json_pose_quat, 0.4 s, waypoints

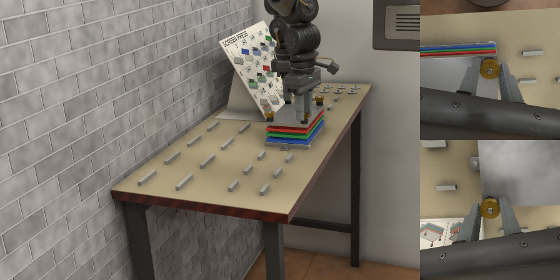R 489 -90 101, 0 0 -100, -37 93 0, 29. L 360 60 100, 0 0 -100, 10 99 0, 29. Base. Camera -280 1343 569, 57 -75 -35, -81 -58 -9
{"right": {"position": [0.489, -0.090, 0.101], "rotation": [0.000, -0.186, 0.983, 0.002], "gripper": 0.029}, "left": {"position": [0.360, 0.060, 0.100], "rotation": [0.001, 0.052, 0.999, 0.000], "gripper": 0.029}, "base": [0.000, 0.000, 0.000]}

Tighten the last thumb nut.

{"right": {"position": [0.489, -0.090, 0.100], "rotation": [0.000, -0.397, 0.918, 0.002], "gripper": 0.040}, "left": {"position": [0.361, 0.060, 0.101], "rotation": [0.001, -0.165, 0.986, 0.000], "gripper": 0.044}}
